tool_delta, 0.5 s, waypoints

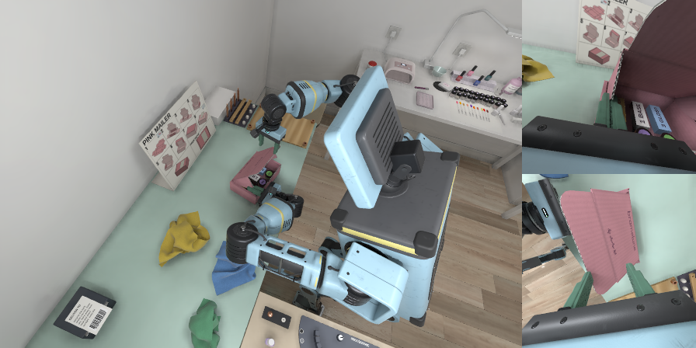R 92 805 689, 2 100 -1, -82 2 57, 60. L 28 943 571, -82 25 51, 53 -2 85, 2. Base. Camera 1037, 6 82 56, 100 -8 0

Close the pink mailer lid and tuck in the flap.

R504503505499499499499 L500501500500500500498 B500500500
